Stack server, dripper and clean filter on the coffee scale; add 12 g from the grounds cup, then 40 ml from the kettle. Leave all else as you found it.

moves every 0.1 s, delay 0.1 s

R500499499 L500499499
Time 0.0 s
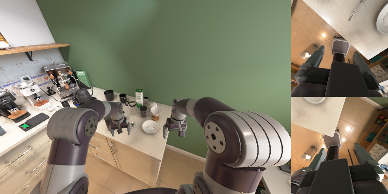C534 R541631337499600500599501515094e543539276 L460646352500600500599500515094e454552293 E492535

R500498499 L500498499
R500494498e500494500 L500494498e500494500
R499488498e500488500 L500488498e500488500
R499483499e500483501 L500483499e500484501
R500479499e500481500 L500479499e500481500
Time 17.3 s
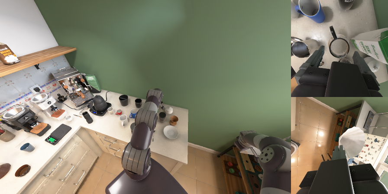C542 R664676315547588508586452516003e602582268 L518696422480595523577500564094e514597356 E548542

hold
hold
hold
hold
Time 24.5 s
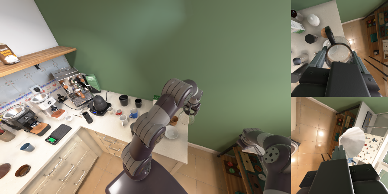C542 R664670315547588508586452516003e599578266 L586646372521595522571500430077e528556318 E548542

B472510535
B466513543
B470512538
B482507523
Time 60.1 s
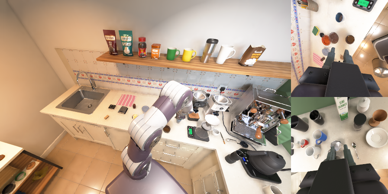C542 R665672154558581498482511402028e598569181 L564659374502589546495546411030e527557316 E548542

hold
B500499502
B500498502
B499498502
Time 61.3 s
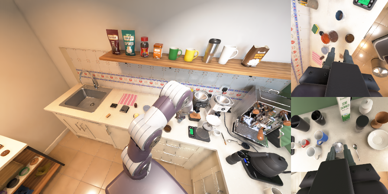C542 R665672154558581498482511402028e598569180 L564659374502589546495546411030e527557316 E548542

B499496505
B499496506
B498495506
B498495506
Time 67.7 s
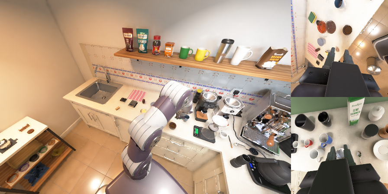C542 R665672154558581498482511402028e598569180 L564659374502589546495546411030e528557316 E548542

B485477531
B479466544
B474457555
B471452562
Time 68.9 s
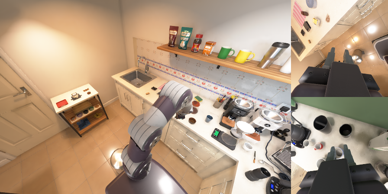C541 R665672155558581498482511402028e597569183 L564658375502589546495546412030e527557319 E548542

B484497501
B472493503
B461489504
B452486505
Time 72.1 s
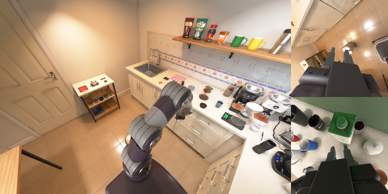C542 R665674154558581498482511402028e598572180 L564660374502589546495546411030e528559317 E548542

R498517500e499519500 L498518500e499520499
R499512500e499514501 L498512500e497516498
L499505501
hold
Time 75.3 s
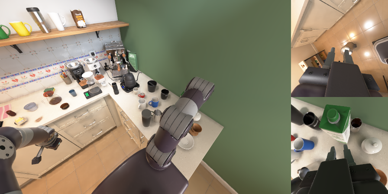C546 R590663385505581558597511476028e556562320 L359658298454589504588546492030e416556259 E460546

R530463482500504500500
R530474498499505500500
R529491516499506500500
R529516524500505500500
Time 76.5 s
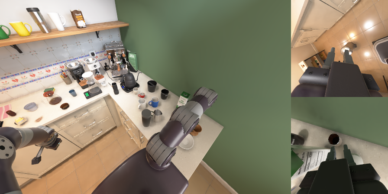C546 R619682402512582557593511466028e573590333 L359658297454589504588546492030e416556259 E460546

R502514510
R501509507
R500506504500501500500
R500502502
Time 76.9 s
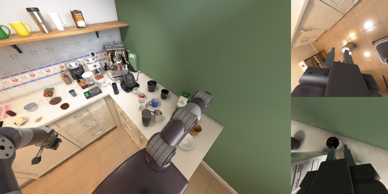C546 R620687406512582557593511465028e574596335 L359658297454589504588546492030e415556259 E460546

hold
hold
hold
R500505504500500499500
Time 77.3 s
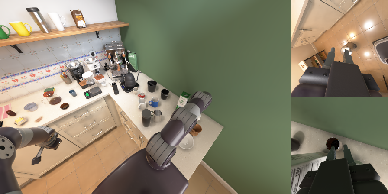C546 R620687407512582557593511465028e574596336 L359658297454589504588546492030e416556259 E460546

R501511509
R502515511500500499500
R502515512500500498500
R502512510
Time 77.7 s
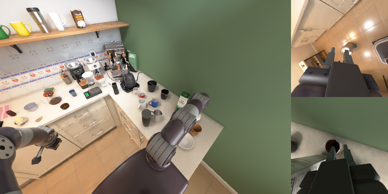C546 R620694412513582556593509465028e574605338 L359658297454589504588546492030e415556259 E460546

R502509507
R501506504501500500500
R501504502
hold
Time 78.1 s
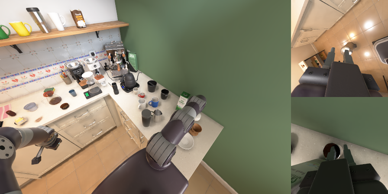C546 R621697414513582556593509465028e574611340 L359658297454589504588546492030e415556259 E460546

hold
hold
hold
R499499499500500500472
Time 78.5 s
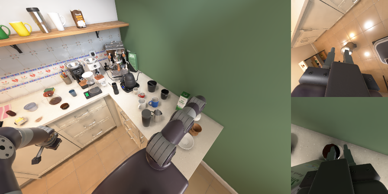C546 R621697414514581556593509465028e574612340 L359658297454589504588546492030e415556259 E460546

hold
hold
hold
hold
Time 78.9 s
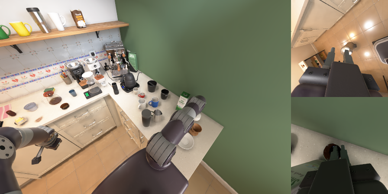C546 R621697415514581556593509465011e574612340 L359658298454589504588546492030e416556259 E460546

hold
hold
R499491496
R499481493
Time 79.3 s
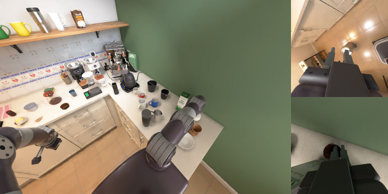C546 R621696414514582556593509465011e574610339 L359658297454589504588546492030e415556259 E460546

R499470489500500499500
R498463484500500498500
R495457477499500497500
R493453472498500497500
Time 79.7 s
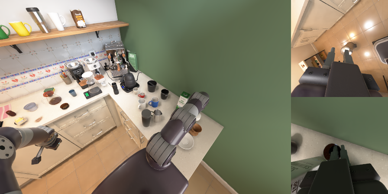C546 R620684409516581556593506465011e572592336 L359658297454589504588546492030e415556259 E460546

R490451468499500497500
R486452467501499497500
R481454465503498499500
R477457464504498500500e480458469
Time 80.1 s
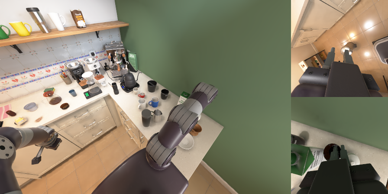C546 R615664396520580557594502465011e564570324 L359658297454589504588546492030e415556259 E460546

R474458464506497501500e477461467
R473459464507497502500e475465465
R472460465507497502500e474468465
R472460465507497501500e471470465
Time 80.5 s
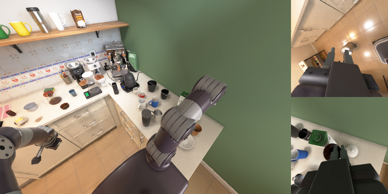C546 R605645380517574565595506469011e553553309 L359657298454589504588546492030e416556259 E460546

R470461466507497501500e469474466
R468459470507496502500e465477467
R463459477506494503500e463480472
R458459485506492503500
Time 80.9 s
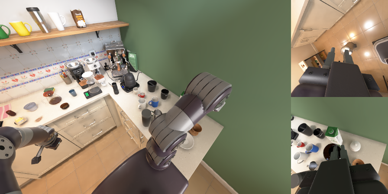C546 R591628367513567573596510474011e537543295 L359657298454589504588546492030e416556259 E460546

R454460496506490503500
R452462504506489503500
R451465511505488503500
R450466516505487503500
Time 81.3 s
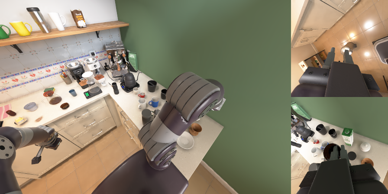C546 R571611366500560580598515489011e523538286 L359658298454589504588546492030e416556259 E460546

R450466517505487503500
R450466517505487503500
R450466517505486503500
R450467517505486504500
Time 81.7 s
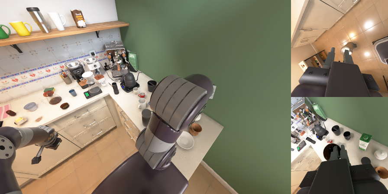C546 R546596375480554582597519511011e516536281 L359658298454589504588546492030e416556259 E460546

R448471517505487503500
R446476517505488502500
R445487517504489500500
R445499516503490499500
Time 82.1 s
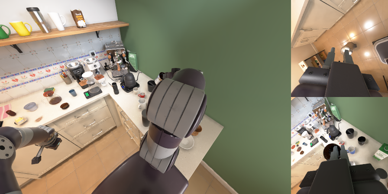C546 R523587383465549580594520529011e516535278 L359658298454589504588546492030e416556259 E460546

R448513515501492497500
R452524513500494495500
R455531512500495494500
R458534511500496494500
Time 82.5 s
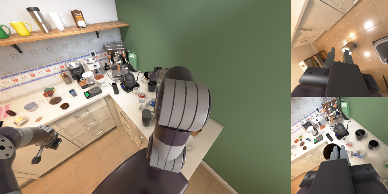C546 R501597390462552576592513537011e519537283 L359658298454589504588546492030e416556259 E460546

R461534510499497495500
R464532508499498495500
R468529507499498495500
R472525506499498496500
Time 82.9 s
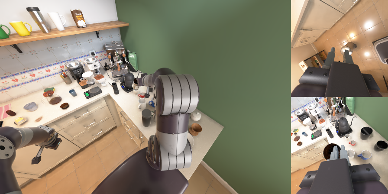C546 R485612394464558574591506540011e517542294 L359658298454589504588546492030e416556259 E460546

R476520505500498496500
R480517504500499497500
R484514503499499498500
R487511502500499498500
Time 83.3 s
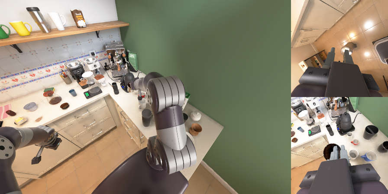C546 R477620396466560572591502542011e514548300 L359658298454589504588546492030e416556259 E460546

R490508501500499498500
R493505500
hold
hold
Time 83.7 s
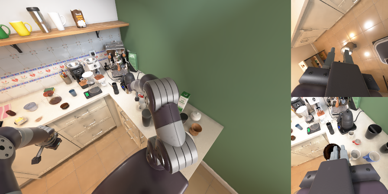C546 R473624397466561571590500543011e512551301 L360658298454589504588546492030e417556259 E460546

hold
R500499499
hold
hold
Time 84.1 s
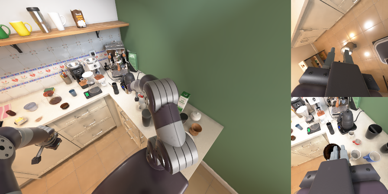C546 R472624397466561571590500543011e512551301 L359658298454589504588546492030e416556259 E460546

hold
B505501500
B512502499
B519504498
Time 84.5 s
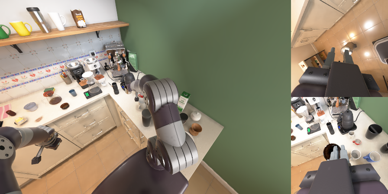C546 R472624398466561572590500543011e511551302 L359657298454589504588546492030e415556260 E460546

B526506498
B533507497
B540508497
B545509497
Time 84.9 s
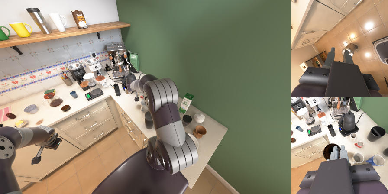C546 R472624398466561572590500543011e510551303 L359657298454589504588546492030e414556261 E460546

B550510496
B555511495
B559512495
B562513496
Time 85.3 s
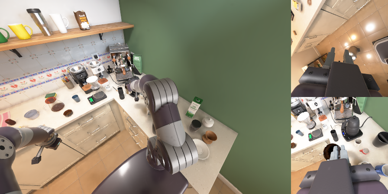C546 R472624397466561571590500543011e512551302 L359657298454589504588546492030e416556259 E460546

B564514495
B565513495
B566513495
B566514495
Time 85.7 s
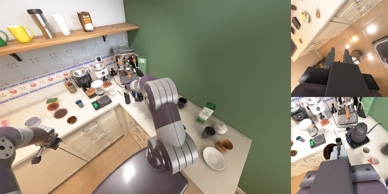C546 R472624397466561571590500543011e510551304 L360658298454589504588546492030e414556262 E460546

B564513495
B562512495
B560512495
B556512496
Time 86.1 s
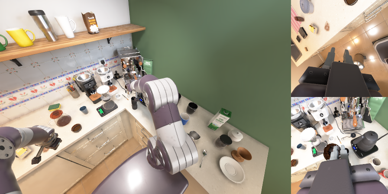C546 R473624397466561571590500543011e510550303 L360658297454589504588546492030e414556261 E460546

B552511496
B547510496
B541508497
B536507497
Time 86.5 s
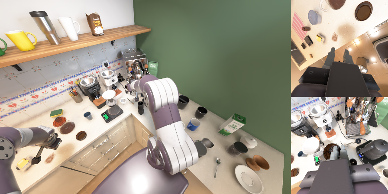C546 R473624397466561571590500543011e513550300 L360658297454589504588546492030e418556258 E460546

B529506498
B522505498
R502498498 B515503499
B507501500
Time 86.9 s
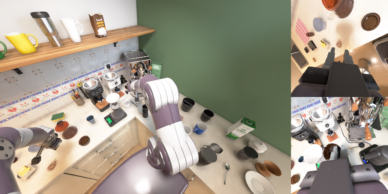C546 R473624397466561571590500543011e513550300 L360658297454589504588546492030e417556258 E460546

hold
hold
hold
hold
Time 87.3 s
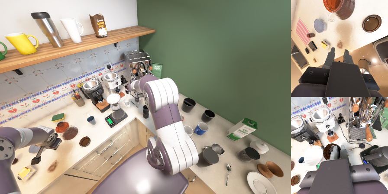C546 R472624397466561572590500543011e512550301 L359657298454589504588546492030e416556259 E460546

hold
hold
hold
hold
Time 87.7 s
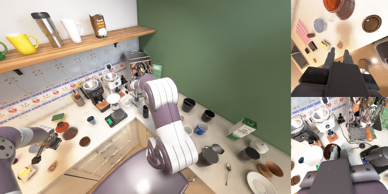C546 R473624397466561571590500543011e512550301 L360658298454589504588546492030e417556259 E460546

hold
R499499499 L501500500
R490498499500498500500 L503504505502496499500
R480497498500496500500 L507508510504492497500
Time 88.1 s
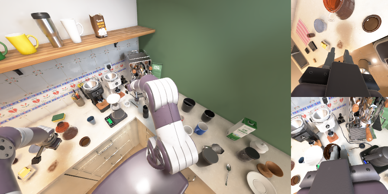C546 R472624397466561571590500543011e511550302 L360658298454589504589546493030e416557260 E460546

R470496496500494500500 L512512517506488496500
R462495495501491500500 L516516522507483495500
R453493495503487497500 L519521527509479494500
R448493495505483493500 L523524531510477493500
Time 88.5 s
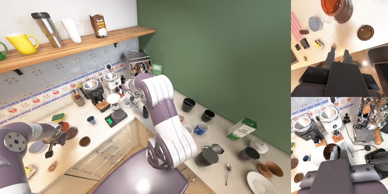C546 R457623396459561568585498553011e507550305 L365664307460591503590539517030e416563268 E460546

R457495496509481488500 L526526533510475492500
R471496497513480484500 L529527534510474491500
R483496498515480482500 L531527533509474490500
R490496498516480481500 L533526532509474490500
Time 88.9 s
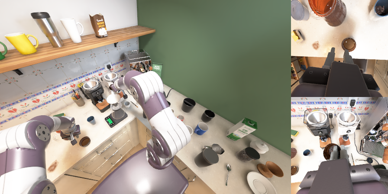C546 R440621395453561564559468574011e502551308 L379678324472596502577521560030e418574279 E460546

R493497499516481481500 L532525529508475490500
R493498499516482481500 L531525527507477490500
R491498499515482480500 L529522524506480491500
R491498499516482480500 L526519520504482491500
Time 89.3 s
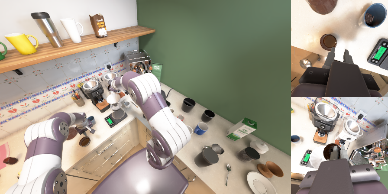C546 R436621395452559564528441576011e500552309 L391688335483599504556507583030e421585287 E460546

R492498498516482481500 L522516517503484492500
R492498498515482481500 L520513514503487494500
R493498498515483482500 L516509511503490495500
R494499498514484484500 L512507509502492496500
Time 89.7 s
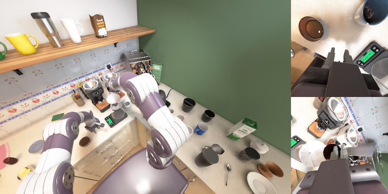C546 R433621395452559565487422561011e498553309 L401695343493600505536498593030e423592291 E460546

R494498497515487487500 L509506506502494497500
R495499495516490491500 L506504503502496498500
R497498494516492495500 L503501501501498499500
R500499494514494497500e506522489
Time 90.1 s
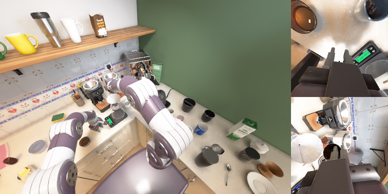C546 R430621394449552569463415537011e501563305 L404698345496600506528495596030e423595292 E460546

R501500494511496498500e502507496
R498500494510496500500e500502498
R497500495508497500500e499502499
R499500496505498500500e500502500
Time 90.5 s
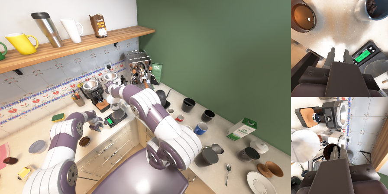C546 R430621393445541573460411520011e501565303 L404698346496600506528495596030e423595292 E460546

R500499497503499500500e499501500
Re499500500
hold
hold
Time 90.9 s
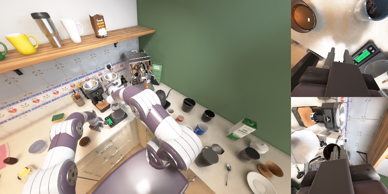C546 R429621392444539574459410516011e501565303 L404698346496600506528495596030e423595292 E460546

hold
hold
R501498499 L500499498
L499499497
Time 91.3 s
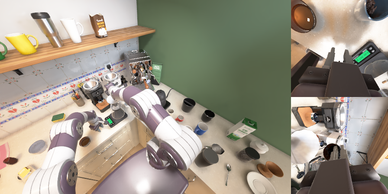C546 R429621392444539574459410516011e501565303 L404698346496600506528495596030e423595292 E460546

R501498498
R501499498
hold
hold
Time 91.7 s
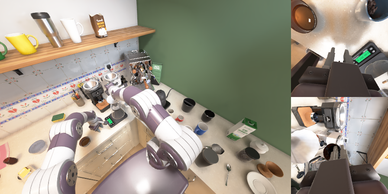C546 R430621392444539574459410516011e502565303 L404698345496600506528495596030e423595292 E460546

R500499497507498500500e498501501
R499500495514497501500
R499500493515498501500
R500500493515499501500
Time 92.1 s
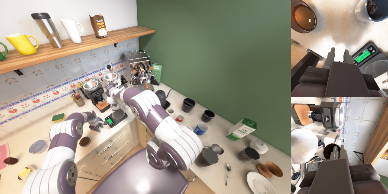C546 R429622391442528577460409503011e501567303 L404699345496600506528495596030e423595292 E460546

R500499493516499502500
R500498492516500502500
R500497492515500501500
R500498493514500501500
